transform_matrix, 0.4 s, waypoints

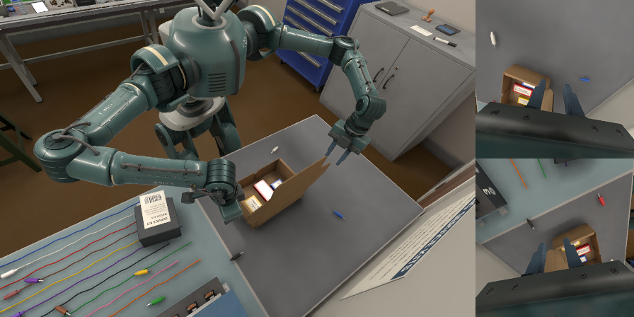R 410 -293 177, 3 17 -99, -90 43 4, 34. L 526 101 172, -3 -17 -99, 100 -1 -3, 34. Base. Camera 588 -535 813, -35 49 -79, 74 67 9
right matrix: -0.429 -0.903 0.033 0.410 -0.888 0.428 0.167 -0.293 -0.165 0.042 -0.985 0.177; gripper: 0.034
left matrix: 0.009 0.999 -0.030 0.526 0.986 -0.014 -0.167 0.101 -0.167 -0.029 -0.985 0.172; gripper: 0.034
base: 0.000 0.000 0.000

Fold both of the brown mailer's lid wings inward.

right matrix: -0.212 -0.977 -0.011 0.455 -0.963 0.207 0.172 -0.297 -0.165 0.047 -0.985 0.176
left matrix: 0.189 0.980 -0.064 0.537 0.967 -0.197 -0.162 0.098 -0.171 -0.031 -0.985 0.179
